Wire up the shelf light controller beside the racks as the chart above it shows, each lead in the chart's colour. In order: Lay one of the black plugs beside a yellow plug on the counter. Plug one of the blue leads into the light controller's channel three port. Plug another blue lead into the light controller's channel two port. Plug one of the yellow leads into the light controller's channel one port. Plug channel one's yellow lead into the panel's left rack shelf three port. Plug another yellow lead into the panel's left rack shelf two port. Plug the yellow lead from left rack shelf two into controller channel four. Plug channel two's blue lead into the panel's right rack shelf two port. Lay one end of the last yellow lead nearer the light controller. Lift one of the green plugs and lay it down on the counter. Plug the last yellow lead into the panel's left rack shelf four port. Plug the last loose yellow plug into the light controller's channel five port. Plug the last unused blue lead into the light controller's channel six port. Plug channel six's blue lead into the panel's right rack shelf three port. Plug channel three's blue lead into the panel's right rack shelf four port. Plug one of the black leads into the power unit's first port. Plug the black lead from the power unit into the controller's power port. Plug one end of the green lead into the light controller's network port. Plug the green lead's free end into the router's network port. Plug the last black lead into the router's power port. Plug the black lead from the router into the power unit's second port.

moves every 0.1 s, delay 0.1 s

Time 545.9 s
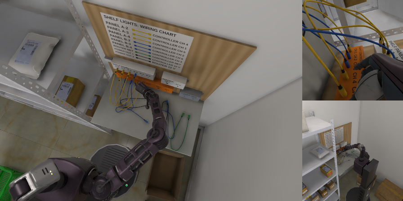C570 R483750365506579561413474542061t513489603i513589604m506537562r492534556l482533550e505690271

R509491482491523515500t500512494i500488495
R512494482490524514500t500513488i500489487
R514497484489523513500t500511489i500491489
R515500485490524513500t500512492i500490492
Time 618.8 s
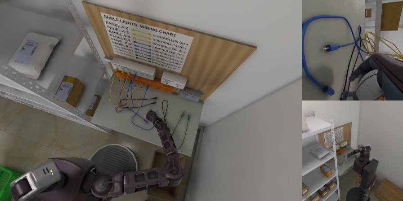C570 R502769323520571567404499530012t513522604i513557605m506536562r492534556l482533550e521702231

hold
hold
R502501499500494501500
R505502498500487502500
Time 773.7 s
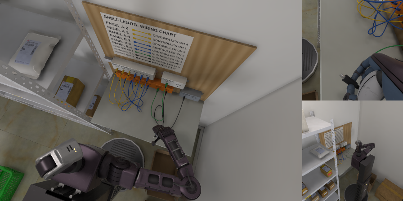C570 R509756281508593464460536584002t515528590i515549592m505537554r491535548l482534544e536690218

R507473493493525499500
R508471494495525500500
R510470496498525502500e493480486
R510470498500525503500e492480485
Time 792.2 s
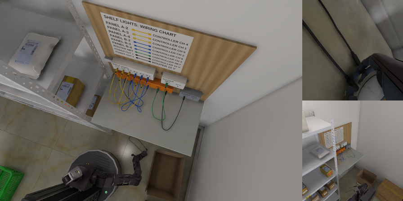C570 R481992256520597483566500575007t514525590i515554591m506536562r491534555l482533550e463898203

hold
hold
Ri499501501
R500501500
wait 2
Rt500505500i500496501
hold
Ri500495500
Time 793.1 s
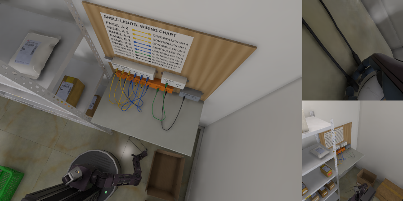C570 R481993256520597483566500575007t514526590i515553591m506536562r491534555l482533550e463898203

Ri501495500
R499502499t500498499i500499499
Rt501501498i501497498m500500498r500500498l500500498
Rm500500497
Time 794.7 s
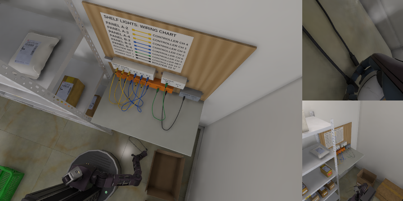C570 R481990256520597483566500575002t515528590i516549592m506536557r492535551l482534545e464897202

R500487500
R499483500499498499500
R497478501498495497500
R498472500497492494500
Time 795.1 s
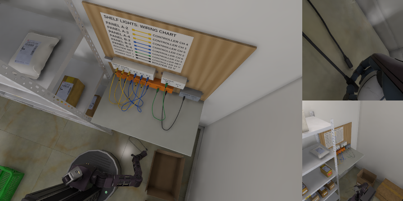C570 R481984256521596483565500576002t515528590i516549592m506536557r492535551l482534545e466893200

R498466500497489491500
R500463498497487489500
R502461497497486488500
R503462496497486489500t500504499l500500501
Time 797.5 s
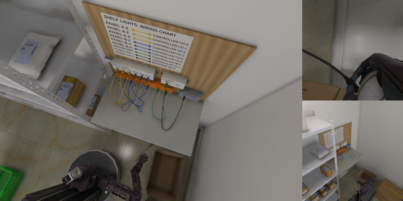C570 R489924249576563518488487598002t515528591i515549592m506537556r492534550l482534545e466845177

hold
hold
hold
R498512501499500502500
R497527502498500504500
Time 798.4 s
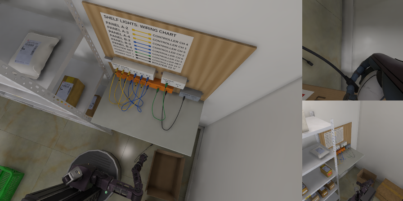C570 R487939250568572515489491599002t515528591i515549592m506537556r492534550l482534545e469854181

R493555508491500516500
R494556509491500516500t501504498i501496497
R497556509491499516500r500501499
R500557509491499516500t501505498i501495497m500501499l500500499
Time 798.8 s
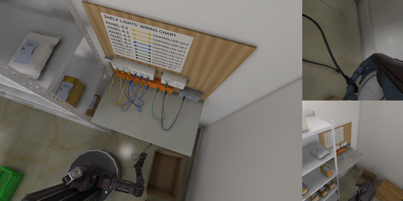C570 R484962253550587505489501599002t515528591i515548592m506537556r492534550l482534545e471869188

R505557509491499515500m500501498r500501498
R508553510493499513500
R509539509496500508500
R507523505
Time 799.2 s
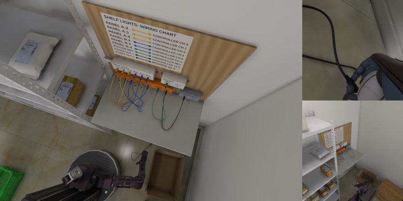C570 R485985257530595495486509599002t515528591i515548592m506538555r492535549l482534544e469886200

R504510501499500500500
Ri501496498
Rt500503499i500497499m500500501r500500501
Rl500500501
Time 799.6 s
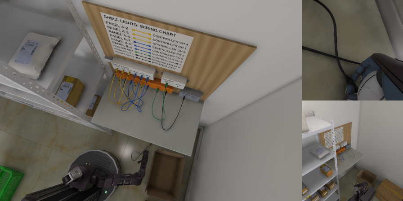C570 R486992258527596494486511598002t515528591i515548592m506538554r492536548l482534544e467891204

Rm500499502
Ri501496498r500499501
R500496501
R498490503501498500500
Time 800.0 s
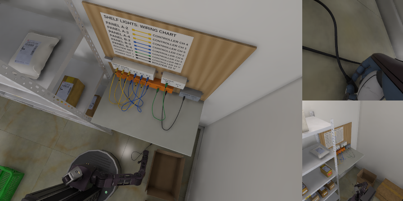C570 R487991258527596494486511598002t515528591i515549592m506537556r492535550l482534545e467891204

R494484508501496500500
R487482515501495500500
R482484522501494500500
R478490527501494501500
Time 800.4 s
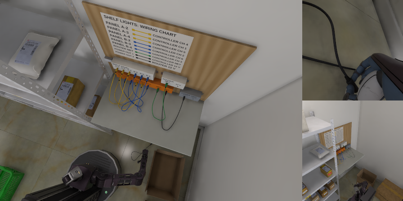C570 R484986261528596496482509598001t515528591i516548592m506537556r492534550l482534545e469886205

R478496528501494501500
R479502530501495501500
R482508529502494500500
R486515528502494500500
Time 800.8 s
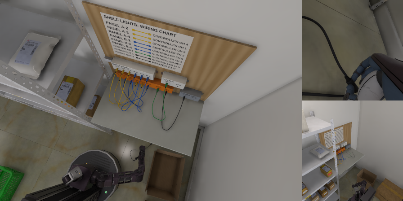C570 R476984272527596500474508596001t515528591i516548592m506537556r492534550l482534545e469885213

R491518521501494500500
R498515514501496500500
R501510506501498500500
R501504502501499500500
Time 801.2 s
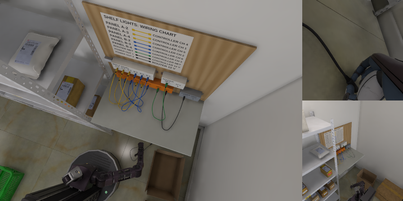C570 R472991281526596503466506594001t515528591i516548592m506537556r492534550l482534545e466893220

hold
hold
hold
Rt500502499i500498499
Rt500501500i500499500
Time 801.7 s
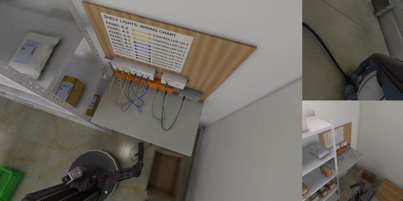C570 R473992282526596504466505594001t515528591i516549592m506537556r492534550l482534545e465894220

Rt500498500i500502500
Rt500495500i500504499
Rt499492500i499508499m500500502r500500501l500500501
Rt500495500m500500504r500500502
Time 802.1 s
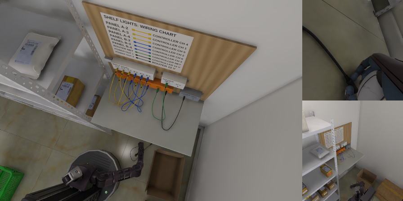C570 R473992282526596504466505594006t515525591i515551592m506537557r492534550l482534545e465894220

Rm500500504l500500501
Ri500501500m500500503r500500502l500500501
R500495500t500501500m500500502l500500501
R500488500r500500502l500500501
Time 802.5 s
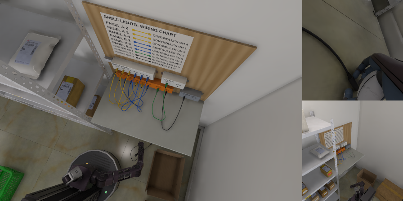C570 R473992282526596504466505594013t515521591i514557592m506536561r492534552l482534547e465894220

R499480499501500496500r500499503l501499503
R497475498504501490500
R494471498507501486500e508488477
R493469498508500483500e506490478
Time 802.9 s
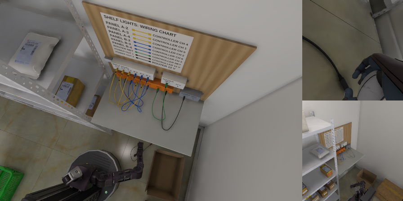C570 R472984281534594507467505594012t515522591i515557592m506536562r492533555l482533549e468889217

R495474499507500486500e504493485
R498487500
R500496501502500498500
hold
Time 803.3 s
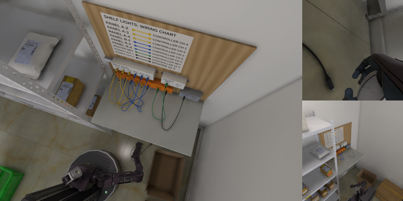C570 R471975282548587514468503595012t515522591i515557592m506536562r492533556l482533550e469886211

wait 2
Rt500498503i499503505
Rt500489510i498513511
Rt501477513i498525512
Rt499473509i499525507
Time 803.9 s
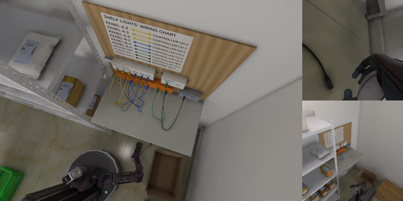C570 R471975282548586514467503595017t515519595i513562597m506536562r492533556l482533550e469886210

Rt499479503i500518501
Rt498489500i501508499
Rt499494499
hold
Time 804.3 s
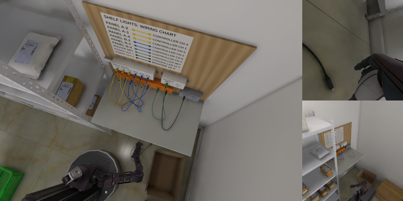C570 R471975282548586514467503595059t513491604i513589604m506536562r492533556l482533550e469886210

R499500500t499508501i500495502
R499501500501502497500t500511501i500488501
R499502500503504495500t500513501i500489501
R498505501505506492500t500512500i500488500
R498509502507507490500t500512500i500488500
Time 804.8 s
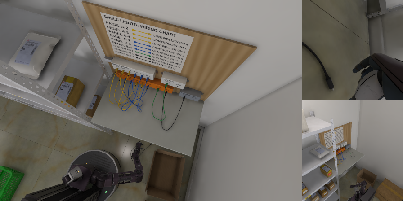C570 R471976281551585514470502595044t513500605i513578605m506536562r492533556l482533550e469888210

R497512503508508489500t500512500i500488500
R498513502508508490500t500512500i500488500
R498511502506507491500t500510500i500489500
R499508501504505493500t500508500i500495500
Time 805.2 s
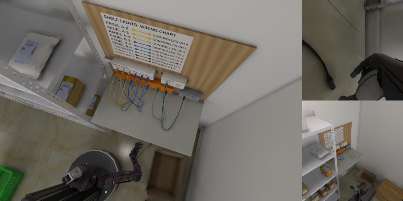C570 R470980282564575516480496598023t513514605i513564605m506536562r492533556l482533550e465896212

R499504500503503496500t500503500i500496500
Rt500501499i500496499
Rt500509497i501488497m500500499r500501498l500500499
Rt500504499i500496499m499500500r500501500l500499500
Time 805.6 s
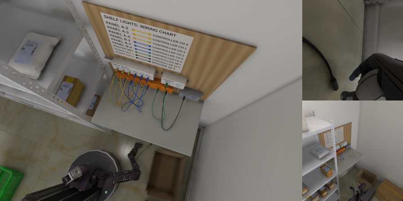C570 R470982283569570516484493599013t513521605i513557605m506536562r492533556l482533550e462900213

Rt501510498i501493498m500500499r500500498l500500499
R500504500t500496502i499506502m500500501r500500501l500500501
R500512501499500500500
R500517501
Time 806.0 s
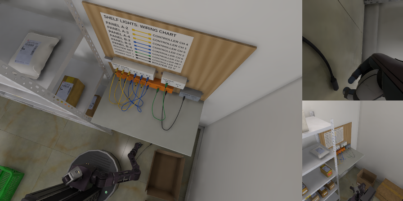C570 R470983283569570516484493599002t513528603i514550604m506536561r492534554l482533549e462901213

R500515501
R500511500
R500508499
R499506500
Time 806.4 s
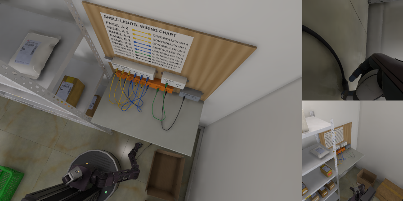C570 R471989283569571515484494599011t513522605i513556606m506536562r492534555l482533550e459905215

R500503500
hold
Rt503500500
Rt504500500
hold
Rt505499500
R501502500t504505500i500494500
Rt503505500
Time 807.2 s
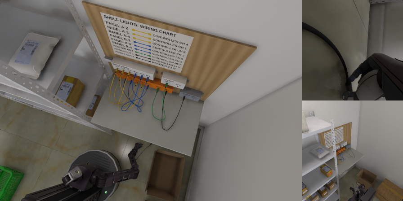C570 R470990283569570515485494599011t510522604i513556606m506536562r492534555l482533550e458906215

Ri501494500
Rt503506500i501492499
Rt503506500i501492499
Ri501491499
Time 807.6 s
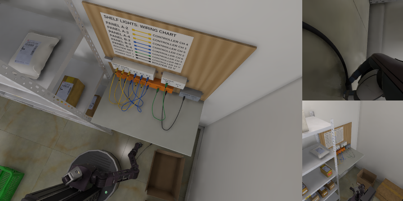C570 R470990283569570515484494599006t510525605i513552606m506536562r492534555l482533550e458906215

Rt502506500i501491499
Rt502503500
Rt503507498i502491497r500500499l500500499
Rt503510496i502488495m500500497r500500497l500500498
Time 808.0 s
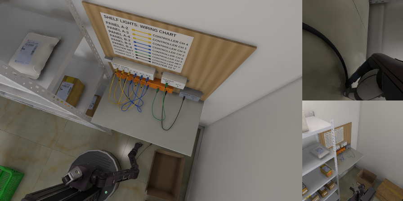C570 R470990283569570516484493599002t510528605i513549607m506536562r492534555l482533550e458906215

hold
R500500498t502510497i502486495l501500498
R500498498m500500497r500500498l501500498
hold
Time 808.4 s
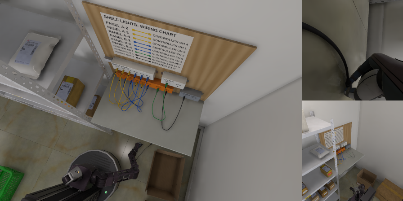C570 R470990283569570516484493599000t511530604i513549606m506536560r492534553l482533548e458906215

Rt502509498i502488497m500500497r500500498l500500498
Rt502507499i501492498m500500498r500500498
Rr499501498l500501499
Rr499501499
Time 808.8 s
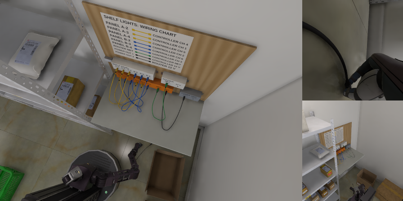C570 R470989283569571515484494599001t511528605i513548607m506537556r492534551l482533546e459905215

Rt501509498m500500501r500501500
R500501500
Rt501505499i501496499
Rt500499500i500499500m500500499
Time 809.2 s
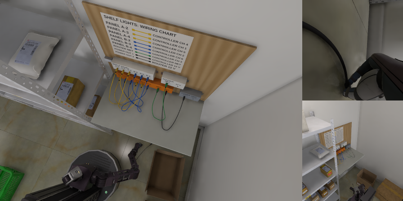C570 R470990283569571515484494599001t511528605i513548606m506537557r492535550l482534545e458905215

Rt501497500i500502500m500500499
Rt501495500i500503500
Rt501492499i499511499m500500502r499499501l500499501
Rt502493499i498512498m500500504r500499502l500499502
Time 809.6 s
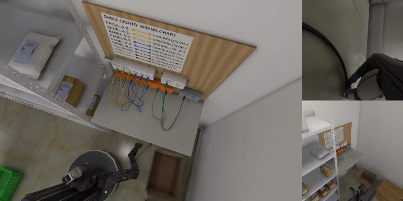C570 R470990283569571515484494599004t510526605i513548607m506537556r492535550l482534545e458905215

Ri499508496m500500505r500499504l500499502
Rt503497499i500501498m500500502l500499502
R500501500t503499500i500497500m500500502
R500503500m499500502r500500502l500500501
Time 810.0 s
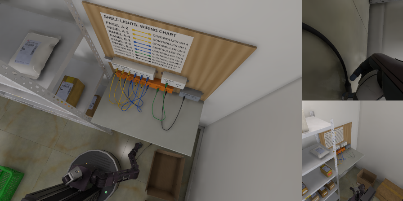C570 R470990283569571515484494599014t511520604i512558604m506536560r492534553l482533548e458905215

Rt502503501i500498501l500500502
R500503500i500497501
Rt503504501i501496500
Rt504505500i501494500
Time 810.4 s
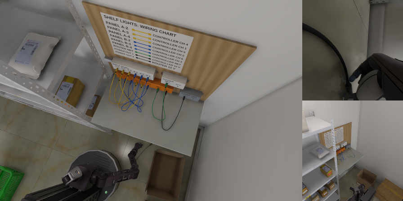C570 R470990283569570515485494599013t509520604i512556605m505536562r492534555l482532550e458906215

Rt503506500i501493500
Rt503507500
Rt503506500i501491499
R501503499t503506500i502490499
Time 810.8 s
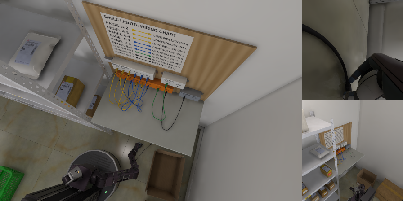C570 R470990283569570516484493599008t510524605i513553607m505536562r492534555l482532550e458906215

Rt503506500i502490499
Rt502506500
Rt502503499
Rt503507498i502487497m500500499r500500499l501501499
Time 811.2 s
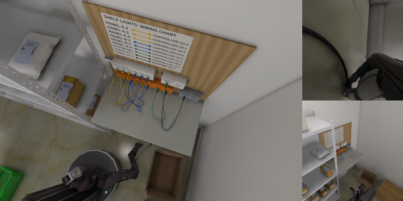C570 R470990283569570516484493599002t510528605i513550607m505536562r492534555l482532550e458906215

Rt503510497i502484495m501500497r500500497l501500498
Rt503509497
R500502498t503510497m500500497l500500498
R500499498i502487496m500500497r500500498l500500498
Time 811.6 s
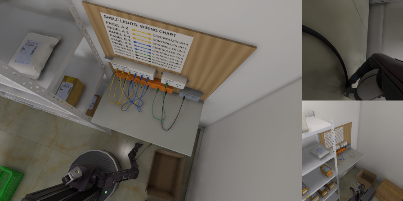C570 R470990283569570516484493599001t510528605i513547606m505536560r492534553l483533548e458906215

R500498498
Ri502489497m500500497r500500498l501500498
Rt503510498i501492498r500500498
Rt503509498i501493498m500501499r500501498l500501499
